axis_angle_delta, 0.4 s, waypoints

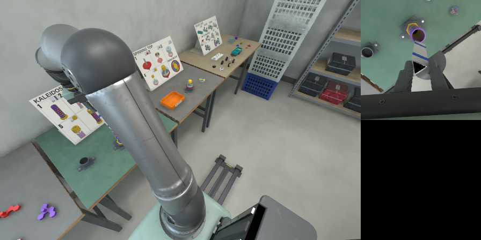R 534 -51 1101, -10 -16 -98, -49 -85 18, 25. Base. Camera -19 88 1537, 41 -52 -75, -79 -62 0

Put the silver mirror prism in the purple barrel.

position: 1.3 -1.5 -0.9; rotation: -1.00 0.02 0.05 0.9; gripper: 2.1
base: 0.0 0.0 0.0
